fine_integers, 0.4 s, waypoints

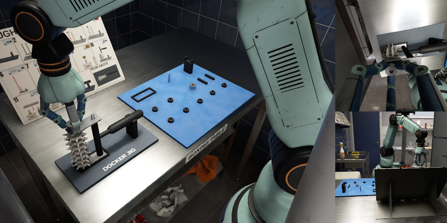R 435 221 176, 0 0 -100, -70 -71 0, 21, tips 0 -18 146, 16 9 146, -17 10 146. Base. Camera -13 423 598, 47 -60 -65, -76 -64 4
43519,22055,17618,29041,-11970,7,2115,0,-1765,14557,1557,939,14617,-1719,1000,14585,0,0,0

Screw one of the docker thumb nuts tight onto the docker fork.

43519,22055,17618,29865,-9748,11,2671,0,-2118,14566,1801,1150,14643,-2052,1215,14612,-13,9,0
